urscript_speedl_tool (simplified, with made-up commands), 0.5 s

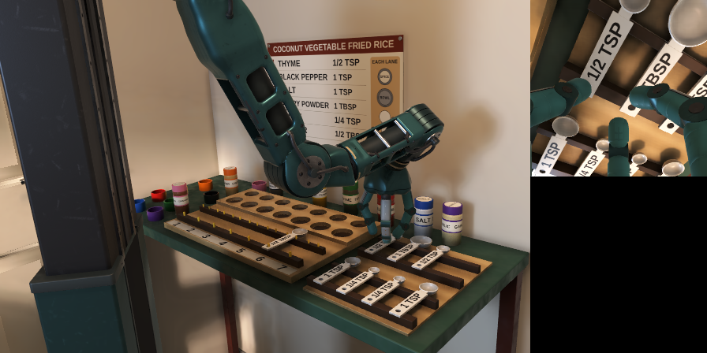R 226 410 920, 0 100 0, 67 0 -74, 33, tips 0 -35 152, 17 10 153, -18 10 152. Base. Camera 479, -2 28 96, 100 7 0

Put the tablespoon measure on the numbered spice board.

speedl(in_tool([0.039, 0.066, 0.042, 0.02, -0.01, -0.02]), a=5)
rq_move(197)
set_thumb([0.000, 0.000, 0.000])
set_index([0.000, 0.000, 0.000])
set_middle([0.000, 0.000, 0.000])
set_base([0.000, 0.000, 0.000])
